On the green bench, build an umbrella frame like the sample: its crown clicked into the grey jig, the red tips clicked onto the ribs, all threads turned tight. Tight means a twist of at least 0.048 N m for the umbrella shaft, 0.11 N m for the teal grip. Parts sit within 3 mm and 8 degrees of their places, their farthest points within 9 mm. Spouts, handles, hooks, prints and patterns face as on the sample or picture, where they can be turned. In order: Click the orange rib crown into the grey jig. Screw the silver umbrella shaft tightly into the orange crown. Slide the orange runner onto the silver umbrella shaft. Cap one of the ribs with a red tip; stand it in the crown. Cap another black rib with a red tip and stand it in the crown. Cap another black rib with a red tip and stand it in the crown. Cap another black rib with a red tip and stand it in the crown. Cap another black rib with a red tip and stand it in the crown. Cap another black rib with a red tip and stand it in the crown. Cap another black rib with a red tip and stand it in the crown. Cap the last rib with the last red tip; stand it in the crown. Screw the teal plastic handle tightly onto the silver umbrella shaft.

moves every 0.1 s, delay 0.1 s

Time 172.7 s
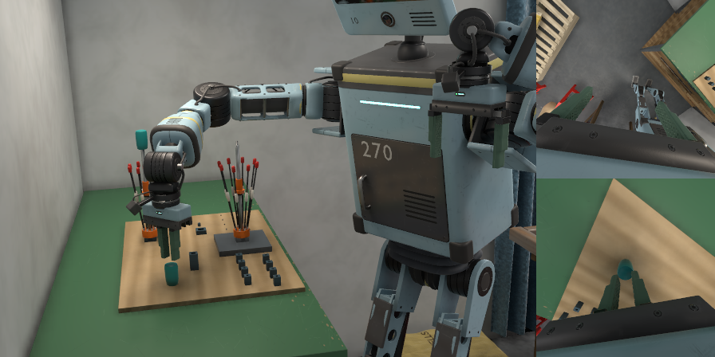C515 R437635600500600499418501557025e461556669 L581562516499600500435500576110e652539504

hold
hold
hold
hold
R500502500
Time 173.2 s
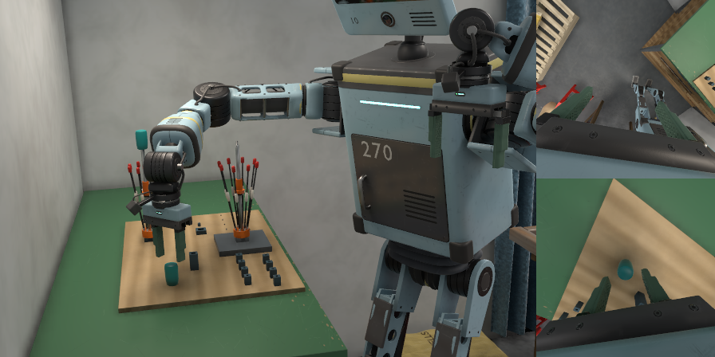C515 R437635600500600499418501557054e461556669 L581562516499600500435500576110e652539504

R500507499
R500512499
R499516500
R499518500
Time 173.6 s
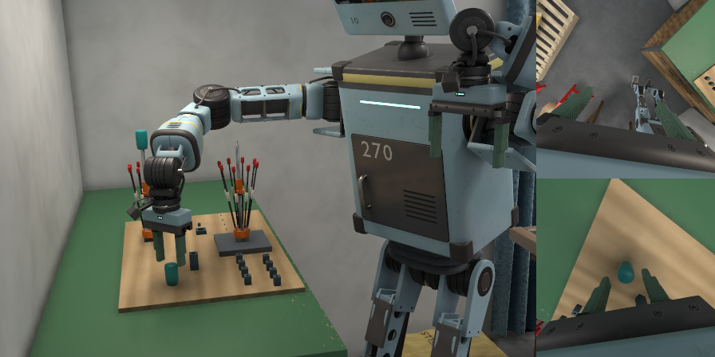C515 R437638599500600499418501557054e461557668 L581562516499600500435500576110e652539504

R500518500500499500500
R500514500
R500510500
R500506500
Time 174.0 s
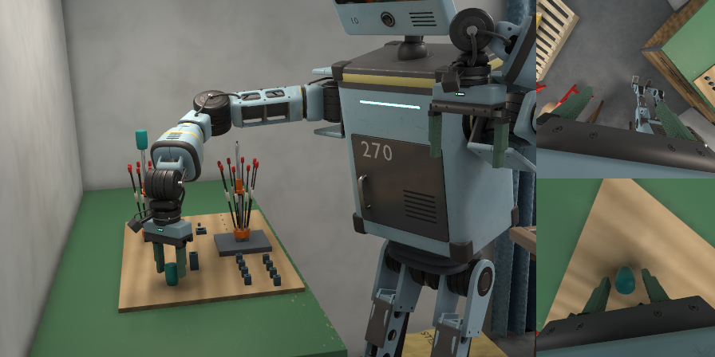C515 R436646600500600499417501556054e461561667 L581562516499600500435500576110e652539504

hold
hold
hold
R500500500500500500464
hold
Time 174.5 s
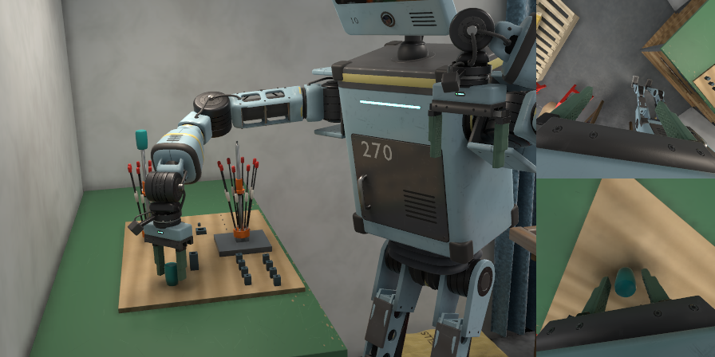C515 R436646600500600499417501556049e461562667 L581562516499600500435500576110e652539504

hold
hold
hold
hold
R501497500
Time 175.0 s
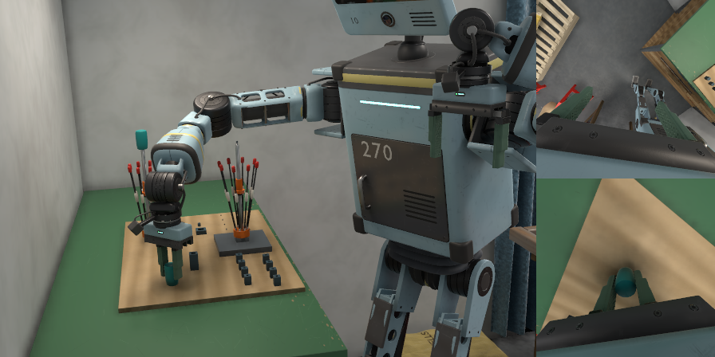C515 R436646600500600499417501556030e461562667 L581562516499600500435500576110e652539504

R501489500
R502480503
R506474509
R510469517500499500500e499479523
